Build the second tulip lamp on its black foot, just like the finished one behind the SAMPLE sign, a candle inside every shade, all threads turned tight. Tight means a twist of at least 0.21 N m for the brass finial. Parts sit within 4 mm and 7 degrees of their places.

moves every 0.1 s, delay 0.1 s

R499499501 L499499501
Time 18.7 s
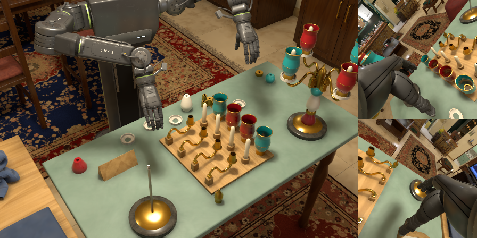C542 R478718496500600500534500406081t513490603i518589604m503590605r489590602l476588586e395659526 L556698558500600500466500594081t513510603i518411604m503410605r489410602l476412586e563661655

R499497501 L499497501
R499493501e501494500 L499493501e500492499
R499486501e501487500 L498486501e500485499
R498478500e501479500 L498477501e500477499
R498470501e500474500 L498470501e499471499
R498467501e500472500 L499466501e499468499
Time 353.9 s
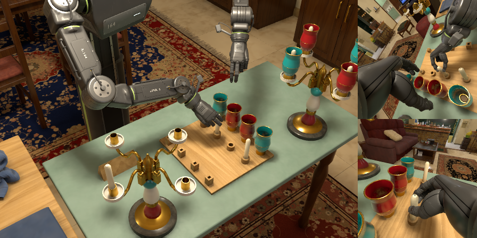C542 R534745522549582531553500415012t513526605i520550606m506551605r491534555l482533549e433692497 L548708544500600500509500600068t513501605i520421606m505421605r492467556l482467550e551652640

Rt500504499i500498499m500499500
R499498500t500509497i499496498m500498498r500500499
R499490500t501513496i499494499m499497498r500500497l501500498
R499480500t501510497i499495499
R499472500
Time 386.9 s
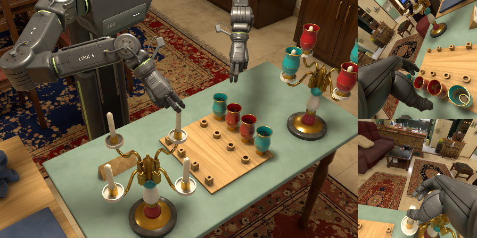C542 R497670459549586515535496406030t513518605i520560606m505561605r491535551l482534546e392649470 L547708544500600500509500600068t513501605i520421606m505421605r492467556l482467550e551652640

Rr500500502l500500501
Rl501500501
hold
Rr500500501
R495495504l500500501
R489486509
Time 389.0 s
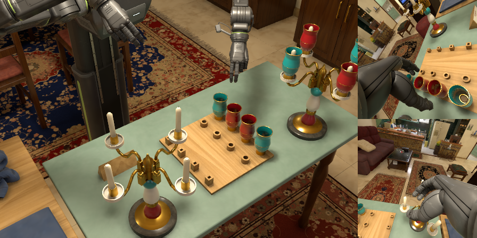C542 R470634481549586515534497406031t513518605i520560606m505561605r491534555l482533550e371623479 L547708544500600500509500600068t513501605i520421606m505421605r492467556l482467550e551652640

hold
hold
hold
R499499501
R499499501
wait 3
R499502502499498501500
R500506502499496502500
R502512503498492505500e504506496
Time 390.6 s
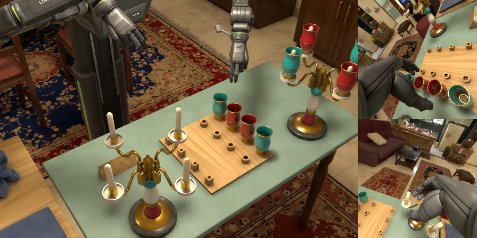C542 R471643483535592519553497416031t513518605i520560606m505561605r491534555l482533550e373629476 L547708544500600500509500600068t513501605i520421606m505421605r492467556l482467550e551652640

R502545511494469512500e507529493
R500549511494467511500e505534494
R498552512494465510500e504537496 Le500500499
R496553512494464508500e501539499
R493554513494464506500e499540502
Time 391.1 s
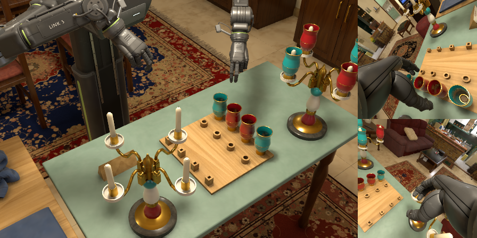C542 R471662487511597521584502446031t513518605i520560606m505561605r491534555l482533550e376642474 L547708544500600500509500600068t513501605i520421606m505421605r492467556l482467550e551652640

R491554512494464504500e496542505
R488553512494465502500e493541508
R486552511494466501500e490538510
R484550511494468500500e487535512
R483547510494470499500e486531513
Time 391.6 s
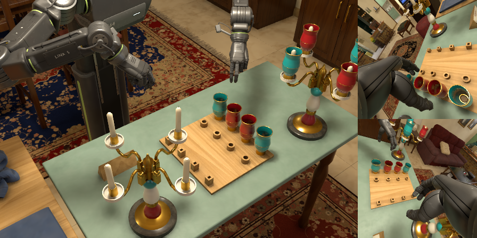C542 R467683491497599515600504491031t513518605i520560606m505561605r491534555l482533550e372657477 L547708544500600500509500600068t513501605i520421606m505421605r492467556l482467550e551652640

R482544510494473498500e485529515
R481541509494476497500e484525516
R481537508494478497500e484522516
R482532507494481497500e485518515
R484527506495484497500e487515514
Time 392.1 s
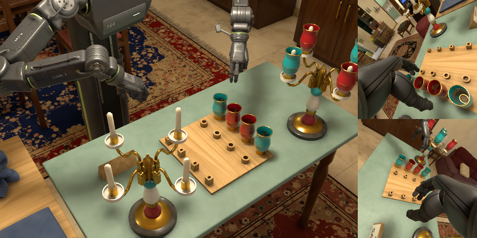C542 R460700494497600506597501526031t513518605i520560606m505561605r491534555l482533550e366667483 L547708544500600500509500600068t513501605i520421606m505421605r492467556l482467550e551652640

R486522506496487497500e489511512
R489517504497490498500e492508509
R492511503498493499500e495506506
R495506502
R497503502499498500500
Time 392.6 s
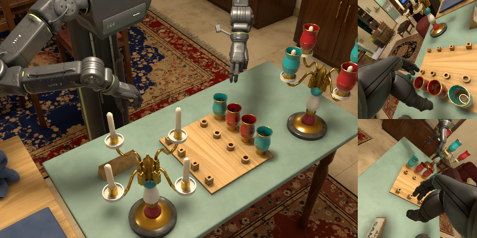C542 R456708496500600501591500541031t513518605i520560606m505561605r491534555l482533550e362670487 L547708544500600500509500600068t513501605i520421606m505421605r492467556l482467550e551652640

hold
hold
hold
R506501505502504499500t500498500i500502500m500502500
R515503510505507498500t500493500i500508500m500507500
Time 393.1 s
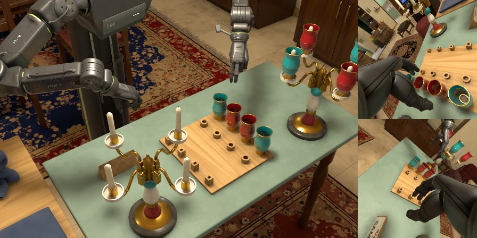C542 R456708496500600500591500541031t513517605i520561606m505561605r491534555l482533550e362670487 L547708544500600500509500600068t513501605i520421606m505421605r492467556l482467550e551652640

R525506517508512497500t500487500i500513500m500513500
R533508522511516497500t500484500i500517500m500516500
R538509525512519496500t500487500m500513500
R540509527513520496500
R541510528513520495500
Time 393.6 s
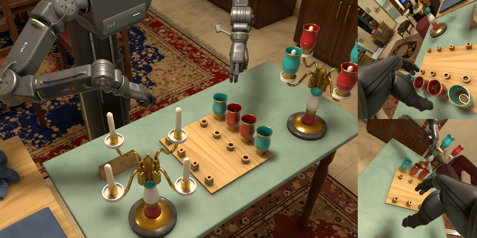C542 R469712504505599514597492521068t513499605i520579606m505580606r491534555l482533550e371683489 L547708544500600500509500600068t513501605i520421606m505421605r492467556l482467550e551652640

R541510528514520495500
R541511528514520495500
R541510528514520495500
R541511528513520495500
R541510528513521495500
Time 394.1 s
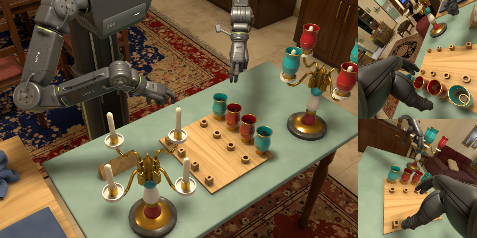C542 R486716515517594529599485492069t513498605i520580606m505580606r491534555l482533550e384699497 L547708544500600500509500600068t513501605i520421606m505421605r492467556l482467550e551652640

R541511528513521496500
R540511528513521496500
R540511528513520495500
R540511528513521495500
R540511528513521495500
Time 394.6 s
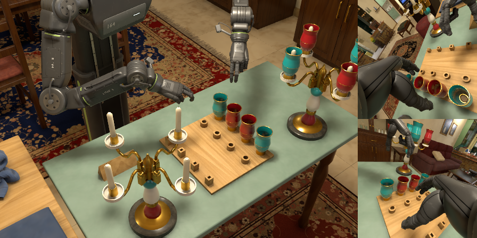C542 R502720526531587539591484463069t513498605i520580606m505580606r491534555l482533550e396712514 L548708544500600500509500600068t513501605i520421606m505421605r492467556l482467550e551652640

R540511529514521495500e531520552
R540511529513521496500e530513543
R540511528513520496500e530508534
R540511528513520495500e530504530
R540511528513520495500e530503528
